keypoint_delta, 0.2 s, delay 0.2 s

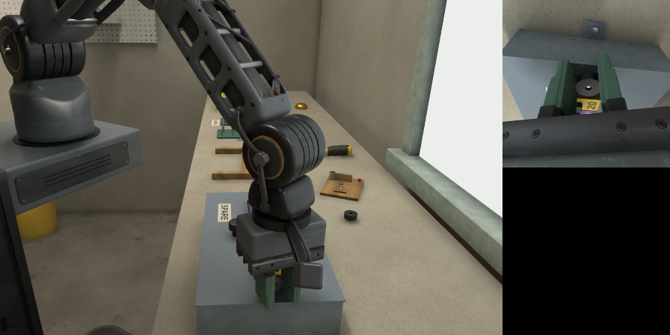R 37 327 409, 0 100 0, -93 0 -37, 25. Base. Camera 404, 0 37 93, 100 -1 0

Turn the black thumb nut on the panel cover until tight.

R496500498478500487522500515 B500500500
